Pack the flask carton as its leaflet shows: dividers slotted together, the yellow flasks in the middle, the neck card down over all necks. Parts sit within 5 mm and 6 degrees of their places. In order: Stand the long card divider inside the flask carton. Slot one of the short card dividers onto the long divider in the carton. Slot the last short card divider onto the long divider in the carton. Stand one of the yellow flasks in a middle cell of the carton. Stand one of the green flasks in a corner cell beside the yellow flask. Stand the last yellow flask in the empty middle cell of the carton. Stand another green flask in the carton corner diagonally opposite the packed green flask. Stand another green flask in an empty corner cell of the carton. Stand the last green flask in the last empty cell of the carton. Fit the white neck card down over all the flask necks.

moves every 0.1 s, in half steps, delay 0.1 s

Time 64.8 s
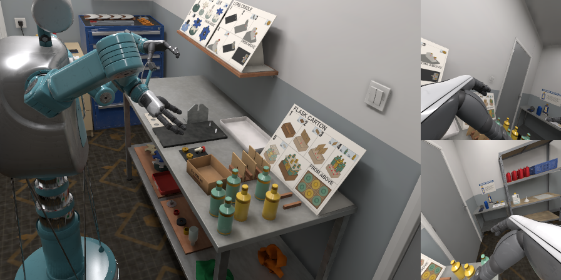C528 R486618501583554514516501401096t515488623i521606624m504606625e450559461 L458603608530535411408535482096t515512623i521394624m504394625e387657630

hold
B501496497
B503486490
B507473481
B510460472
B512450465
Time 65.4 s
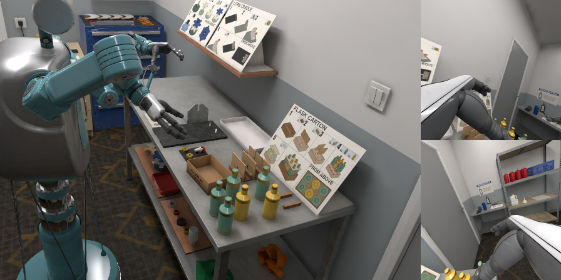C528 R488618490584554511512501401096t515488623i521606624m504606625e451559453 L465603598527534410408535486096t515512623i521394624m504394625e393657625

B513444461
B513441459
B513441458
B512444461
B511451466
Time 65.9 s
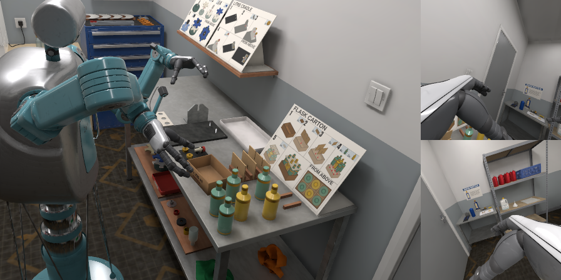C528 R496618443584554498497501400096t515488623i521606624m504606625e454559414 L490603553513535407406535500096t515512623i521394624m504394625e421657592

B509461472
B507473480
B504486490
hold
hold
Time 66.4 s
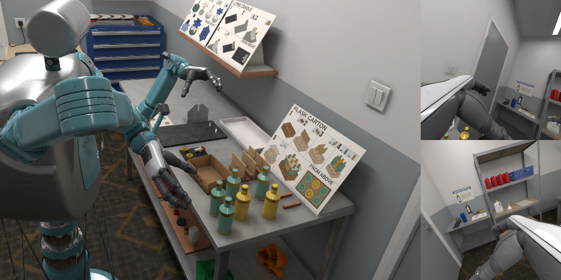C528 R498619418584554492490502401096t515488623i521606624m504606625e453559389 L500603528506535406407535508096t515512623i521394624m504394625e437657569

hold
hold
hold
hold
hold
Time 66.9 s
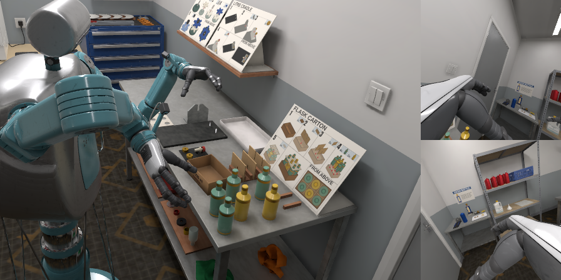C528 R497618419584554492490501401096t515488623i521606624m504606625e453559389 L500603529506535406407535507096t515512623i521394624m504394625e437657570

R500502500 L500502500
R502510499e505518497 L502510499e495508518
R506526501e516548488 L503524501e491520534
R508546502499500503500e521564489 L503542501e488534541
R513562501500500504500e522564498 L503552501e486542537
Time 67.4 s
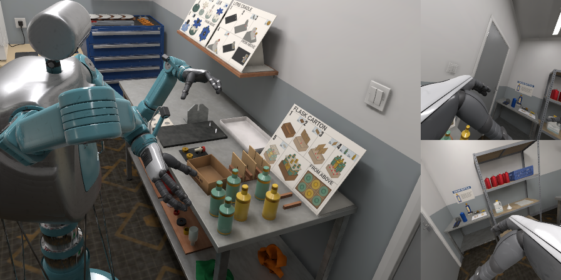C528 R498622419584554492490501401096t515488623i521606624m504606625e454563388 L500607529506535406407535507096t515512623i521394624m504394625e435659573

R512566500500500504500e523558502 L500554500e486544535
R510560501500500504500e519552504 L500546500e492540529
R508554502499500503500e518548503 L500542500e499538524
R510556501498500504500e518550503 L500542500e499540524
R510558501499500506500e520554502 L500544500e499540524
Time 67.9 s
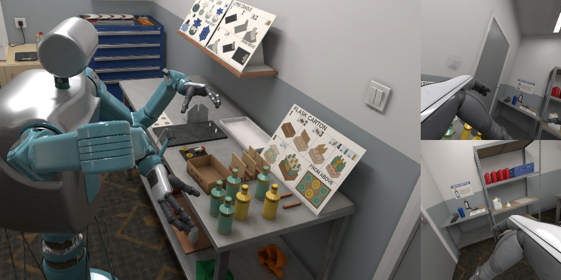C528 R501639419582557492489501401096t515488623i521606624m504606625e460578388 L500620529506535406407535507096t515512623i521394624m504394625e433670581

R510556501e519552500 L500542500e499538524
R510556501500500504500e517550501 L498540501e500536526
R510556501500500504500e517550501 L498540501e500534531
R510546501500500504500e513548499 L498532501e504530533
R504528500499500503500e508532497 L497516499e501514532
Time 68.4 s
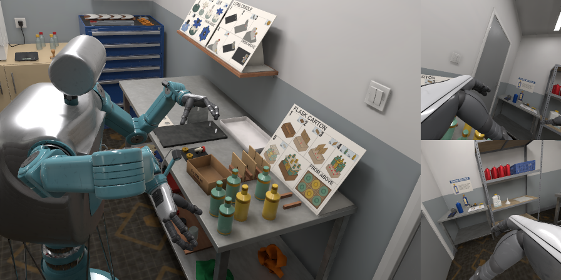C528 R503654420579561492489500401096t515488623i521606624m504606625e465592389 L500631529506535406407535507096t515512623i521394624m504394625e432680588

R502510499 Le498498523
hold
hold
hold
hold
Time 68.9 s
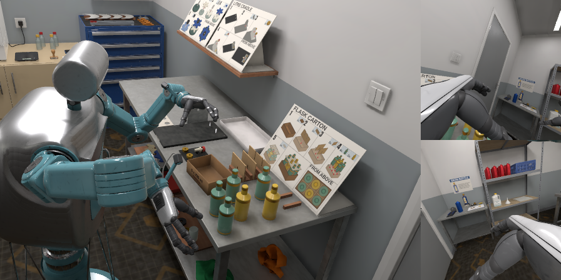C528 R504656419578561491490500401096t515488623i521606624m504606625e466596388 L500632529506535406407535507096t515512623i521394624m504394625e432681593

L527500521506490506500t500496501i500505501m500505500
L559502541515480512500t500490501i500510501m500511500
L579508554518476514500t500489501i500512501m500512500
L587514559518474514500t500487500i500512500m500512500
L589520560517474515500t500488500i500511500m500512500
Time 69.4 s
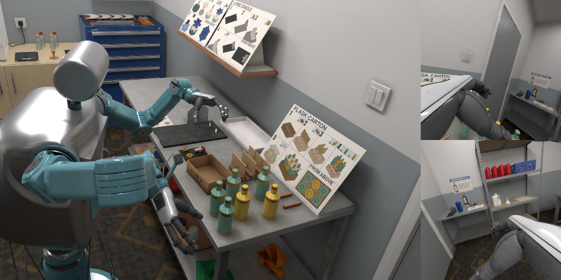C528 R504656420578561491490500401096t515488623i521606624m504606625e466596388 L512633538514544412404527498081t515502624i521406626m504405625e437675597

L589524560515474516500t500488500i500511500m500512500
L587534559515476516500t500487500i500511500m500512500
L586540557512478516500t500488500i500511500m500512500
L583548554511478514500t500499500i500501500m500501500
L580554552511480514500t500496500i500503500m500502500
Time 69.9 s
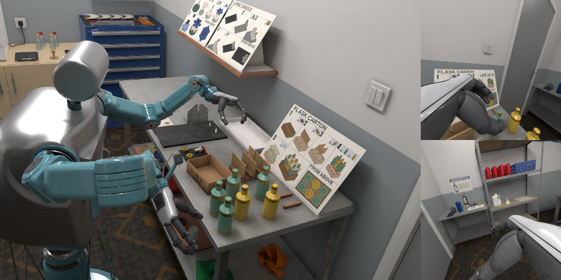C528 R504656420578561491489500401096t515488623i521606624m504606625e466596388 L536642554524558422403514481045t515483624i521423626m504423625e445666598

L577562551511480514500t500499500i500504500m500503500
L574568550509482514500t500496500
L571576545507484512500t500499500i500502500m500501500
L566580541506486510500t500494499i500503499m500501499
L561586537505488508500t500499500i500501500m500501500
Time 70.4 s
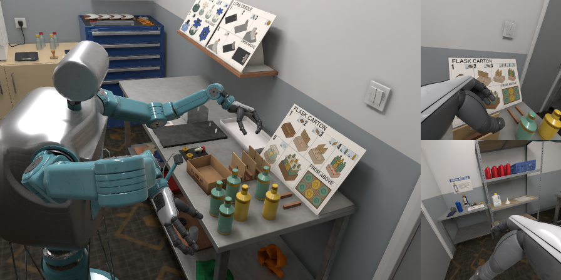C528 R504656420578561491489500401096t515488623i521606624m504606625e466596388 L555659567527567431406504467040t515482625i521426626m504425625e453662593

L556590536504488507500t500496500i500503500m500502500
L549592533506490506500t500501500i500499500
L542584526505492504500
L525554513
hold
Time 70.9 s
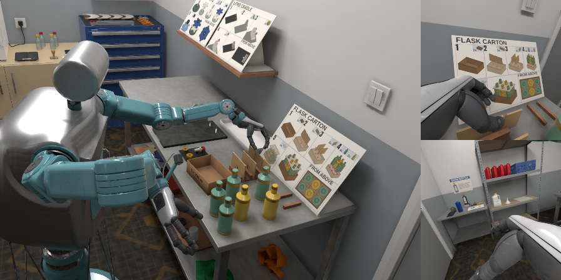C528 R504656419578561491489500401096t515488623i521606624m504606625e466596388 L568681575528570435409500459037t515480624i521427625m504427625e461658585

hold
hold
hold
hold
hold
L498518494t500496500i500504500m500505500
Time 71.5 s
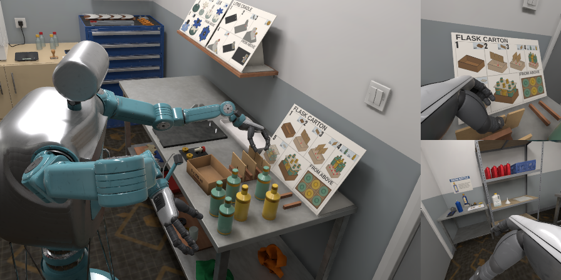C528 R504656419578561491490500401096t515488623i521606624m504606625e466596388 L568682576529571436409500459038t515480624i521427625m504427625e461658584

L496536490
L496542490t500496500i500504500m500505500
L498534497500498500500t500496500i500504500m500505500
L499530498i500504500m500505500
L499524498t500497500i500504500m500505500
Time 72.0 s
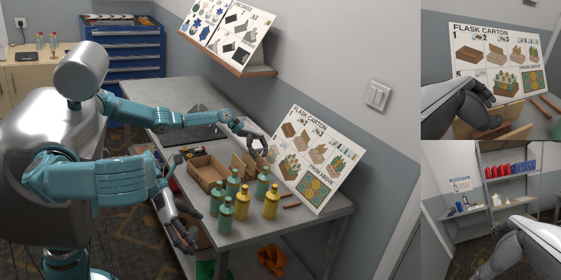C528 R504656419578561491490500401096t515488623i521606624m504606625e466596388 L568690574530571436409500458027t515475624i521432625m504434625e460662582

L499514498t500496500i500504500m500505500
Li500504500m500505500
Lt500496500i500504500m500505500
Lt500496500i500504500m500505500
Lt500496500i500504500m500505500
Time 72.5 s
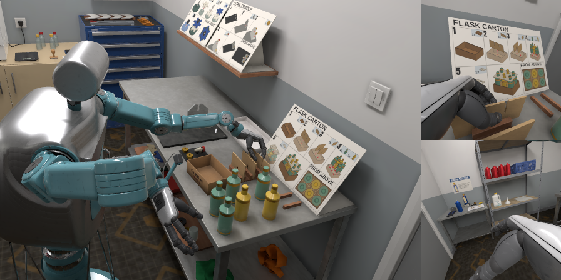C528 R504656419578561491490500401096t515488623i521606624m504606625e466596388 L568693574530571436409500458015t516470624i521438625m504442625e460663582

Lt499496500i500505500m500505500
Lt499496500i500505500m500505500
Lt500496500i500505500m500504500
Lt500496500i500505500
Lt500499500m500501499
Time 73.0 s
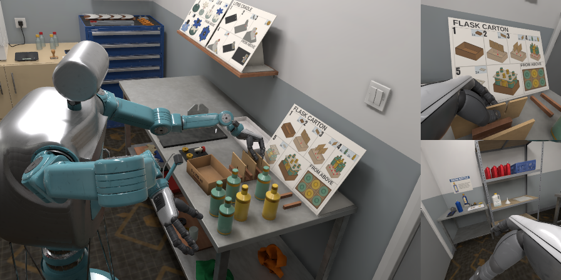C528 R504656419578561491490500401096t515488623i521606624m504606625e466596388 L568693574530571436409500458003t515465624i521445625m504448626e460663582

Lt500496499i500502499m500502499
Lt501493498i500503498m500504498
L500498500t501490497i500504498m500505498
L500478500
L498452501t501490497i499505498m500506497
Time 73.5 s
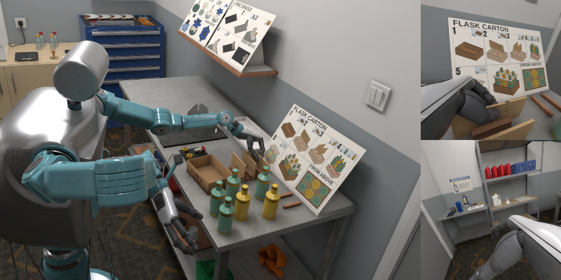C528 R504656420578561491490500401096t515488623i521606624m504606625e466596388 L568692574529571436409500458000t515463624i521448625m504448626e460663582

L488432496500502500500
L478424491
L459424483500504500500m501505498
L441428478498506501500
L428438472498508501500
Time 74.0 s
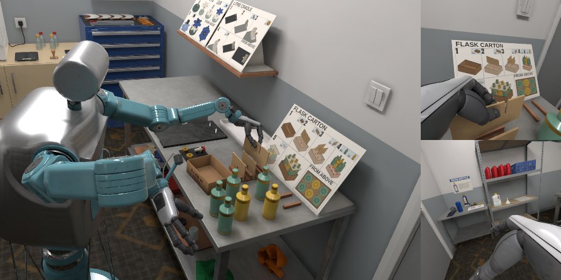C528 R504656419578561492490500401096t515488623i521606624m504606625e466596388 L561674571529571436408501460000t515463624i521448625m504449625e457662587

L419452468498508501500e451516543
L412470465500510500500
L408482463498510501500
L406496463498510501500
L406510463498510501500
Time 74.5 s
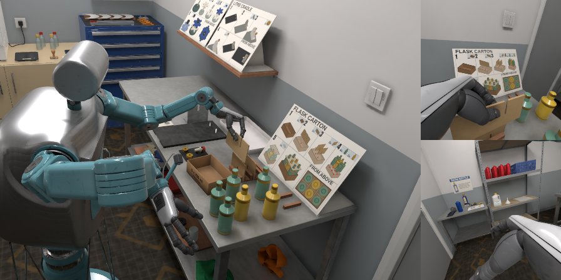C528 R504656420578561492490500401096t515488623i521606624m504606625e466596388 L539664563525571434406501466000t515463624i521448625m504449625e444668597

L409526465498510501500
L418540467498508501500
L434554473498508501500
L452558480
L473540491500504500500t499490497
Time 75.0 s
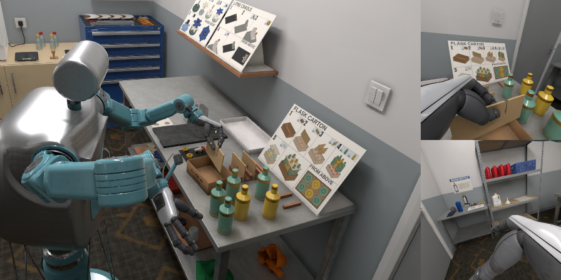C528 R504656419578561492490500401096t515488623i521606624m504606625e466596388 L518674554520571432404500472000t515463624i521448625m504449625e426675603

L491516496
L500502500499502503500
hold
L500500500500500500500
hold
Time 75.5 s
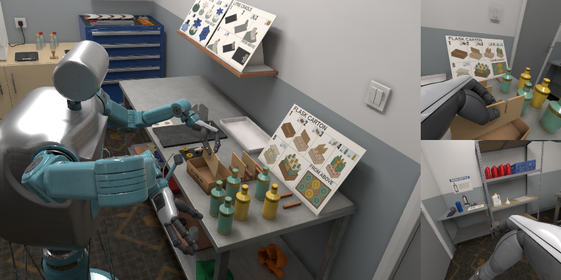C528 R504656419578561491490500401096t515488623i521606624m504606625e466596388 L516677554518571432404499474000t515463624i521448625m504449626e422677603

hold
hold
L500502500502502496500
L502502499503504493500
L502502499505506492500
L500502500505506492500
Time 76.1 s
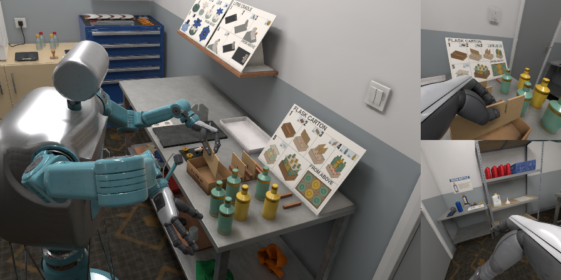C528 R504656419578561491490500401096t515488623i521606624m504606625e466596388 L516678554520571432403503475000t515463624i521448625m504449626e421677603

L500506500503506493500
L500510500501504494500
L500518500501500497500
L499524498501494497500
L499526498500488500500
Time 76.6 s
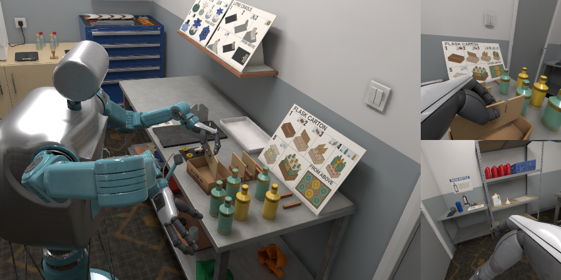C528 R504656420578561491490500401096t515488623i521606624m504606625e466596388 L516680554521572433403508479000t515463624i521448625m504449626e419678603

L497524499500482500500
L497522499500480500500
L497522499500480500500
L499524498500480500500
L499524498500480500500
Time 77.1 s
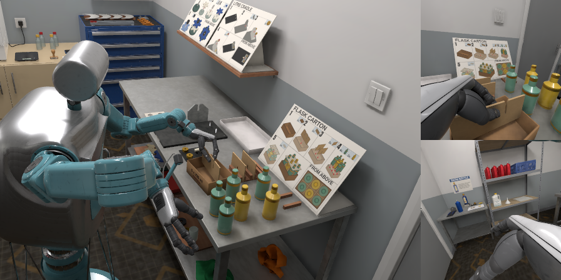C528 R504656419578561491490500401096t515488623i521606624m504606625e466596388 L516686554531571437407509464000t515463624i521448625m504449626e415684599

L497522499500484500500
L497520499500490500500
L499522498
L502520499
L500514500
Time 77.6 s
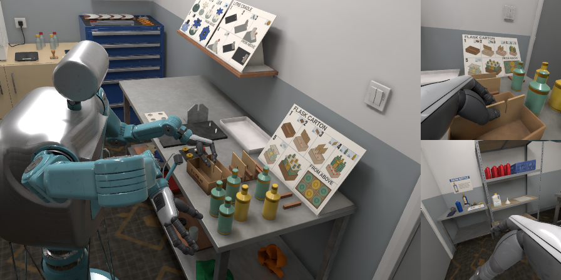C528 R504656419578561491490500401096t515488623i521606624m504606625e466596388 L516692553538571441412509454000t515463624i521448625m504449626e412689594

Li500504499
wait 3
Lt499495499i500502499m500503499
Lt499500500i499500500m500501500
Lt500501500i500499500m500499500
Lt500502500i500498500m500498500
Lt500502500i500497500m500497500
